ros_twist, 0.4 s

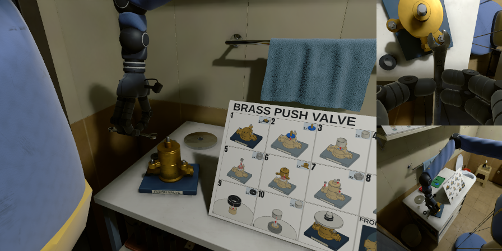R 607 120 959, -19 2 -98, -98 6 19, 6, tips 0 -16 158, 15 13 161, -15 13 161. Camera 69 -281 1276, 84 36 -42, 37 -93 -4

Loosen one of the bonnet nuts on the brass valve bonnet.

twist: {linear: {x: 0.142, y: -0.022, z: -0.005}, angular: {x: 0.00, y: -0.02, z: -1.31}}
gripper: {position: 0.000}
thumb: {thumb_x: 0.000, thumb_y: 0.000, thumb_z: 0.000}
index: {index_x: 0.000, index_y: 0.000, index_z: 0.000}
middle: {middle_x: 0.000, middle_y: 0.000, middle_z: 0.000}
